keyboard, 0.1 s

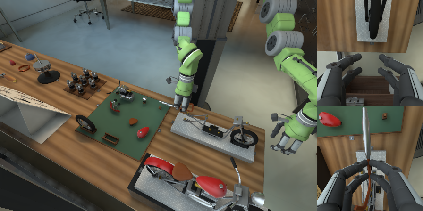R 121 573 500, -2 98 -18, 45 17 88, 1, tips 18 -12 146, 18 5 146, -18 6 146, -18 -11 146. L 483 557 306, 0 100 0, 43 0 90, 39, tips 19 27 147, 18 -28 146, -18 -27 147, -18 27 146. Base. Camera 689, 1 75 66, 100 -2 0

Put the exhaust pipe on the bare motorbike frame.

R> d25 r7 s6 j1 x1
